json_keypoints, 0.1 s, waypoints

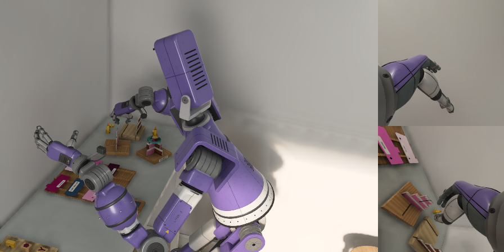R 380 -479 142, 1 -50 -87, 100 -3 2, 27, tips 15 26 124, 24 68 125, 7 68 126, -10 40 66. L 549 133 412, 28 -95 17, -93 -31 -22, 96, tips 15 12 123, 21 -106 124, 4 -106 125, -13 -107 122. Base. Camera 255 1474 1166, -9 -88 -47, -100 5 8
{"right": {"points": [379.6, -419.8, 245.7, 357.0, -478.8, 141.0, 403.9, -480.1, 142.2], "thumb": [14.7, 26.0, 124.4], "index": [23.6, 67.6, 125.2], "middle": [6.7, 68.2, 125.6], "ring": [-9.8, 39.9, 65.5]}, "left": {"points": [516.2, 246.6, 392.2, 495.5, 115.2, 399.9, 603.0, 150.9, 424.9], "thumb": [15.0, 12.0, 123.1], "index": [21.1, -105.6, 124.2], "middle": [4.0, -106.2, 125.3], "ring": [-12.6, -106.9, 121.5]}, "base": [0.0, 0.0, 0.000]}

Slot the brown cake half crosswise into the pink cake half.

{"right": {"points": [340.2, -501.3, 249.2, 308.9, -556.5, 144.7, 355.2, -563.7, 145.2], "thumb": [14.8, 26.1, 124.4], "index": [23.6, 67.3, 125.2], "middle": [6.7, 68.3, 125.6], "ring": [-9.8, 40.2, 65.1]}, "left": {"points": [516.1, 246.4, 392.4, 495.5, 114.9, 399.9, 603.0, 150.7, 424.9]}, "base": [-0.7, -0.1, 0.000]}
